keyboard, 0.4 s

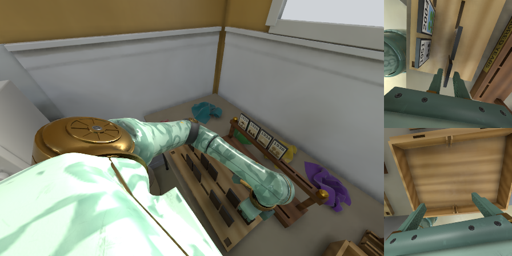R 450 425 -185, 1 100 0, 61 0 -79, 110. L 204 552 148, -1 100 0, 86 0 52, 26. Base. Camera 1406, 0 68 73, 100 0 0

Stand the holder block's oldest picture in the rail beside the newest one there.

L> f6 x26
